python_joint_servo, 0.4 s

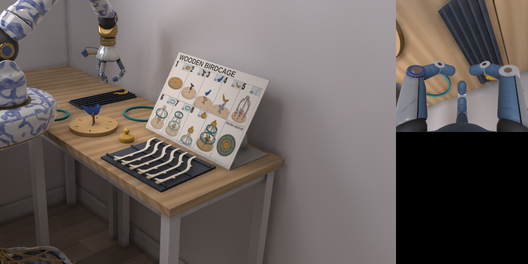R joints -7 45 23 91 -21 48 2, 533 197 899, 0 1 -100, 82 57 0, 30, tips 0 -23 132, 20 11 132, -20 12 132. Torso joints 565. Base. Camera -386 -1460 1478, 60 70 -38, 78 -63 6
arm.servo_j([-0.117, 0.780, 0.394, 1.596, -0.359, 0.839, 0.042])
arm.gripper.move(0.030)
arm.move_thumb(0.000, -0.023, 0.132)
arm.move_index(0.020, 0.011, 0.132)
arm.move_middle(-0.020, 0.012, 0.132)
torso.move(0.565)
base.move(0.000, 0.000, 0.000)

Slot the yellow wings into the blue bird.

arm.servo_j([-0.132, 0.821, 0.389, 1.526, -0.361, 0.868, 0.035])
arm.move_thumb(0.000, -0.023, 0.133)
